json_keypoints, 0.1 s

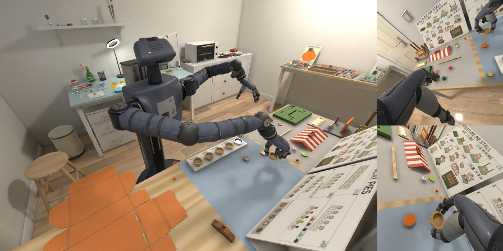R 657 179 57, 0 0 -100, 87 49 0, 43, tips 15 17 125, 24 74 126, 6 75 125, -10 40 61, -21 40 55. L 380 451 169, 0 0 -100, -98 -21 0, 96, tips 15 12 123, 21 -106 124, 4 -106 125, -13 -107 122, -28 -104 102. Base. Camera 701 -494 621, -54 62 -57, 76 64 -3
{"right": {"points": [656.6, 179.1, 177.2, 629.7, 163.6, 57.1, 684.2, 194.4, 57.2], "thumb": [15.1, 16.6, 124.6], "index": [23.9, 73.9, 125.7], "middle": [5.8, 74.7, 125.1], "ring": [-9.6, 40.4, 61.1], "little": [-21.5, 40.1, 55.2]}, "left": {"points": [380.3, 450.8, 288.8, 323.4, 438.8, 168.9, 437.0, 462.6, 168.7], "thumb": [15.1, 12.0, 123.1], "index": [21.1, -105.7, 124.2], "middle": [4.0, -106.2, 125.3], "ring": [-12.5, -106.9, 121.6], "little": [-28.1, -104.4, 102.2]}, "base": [0.0, 0.0, 0.000]}

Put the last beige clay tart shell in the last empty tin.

{"right": {"points": [613.5, 183.9, 194.8, 593.1, 171.7, 74.8, 634.5, 196.0, 74.8], "thumb": [15.7, 21.9, 124.2], "index": [23.4, 70.2, 125.1], "middle": [5.8, 73.6, 124.7], "ring": [-10.1, 40.8, 60.3], "little": [-21.0, 40.5, 53.8]}, "left": {"points": [380.2, 450.2, 289.8, 323.4, 438.3, 169.8, 437.0, 462.0, 169.8]}}
